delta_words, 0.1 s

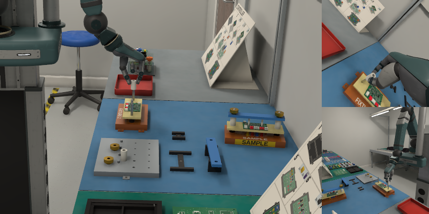R -68 567 1702, 6 100 1, 99 -6 15, 4, tips 15 33 124, 16 60 125, 6 45 63. Base. Camera 679, 1 36 93, 100 -4 0

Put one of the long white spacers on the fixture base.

R down 5 tipaway 0 close 4t501511496i502489496m500500500 B500500500
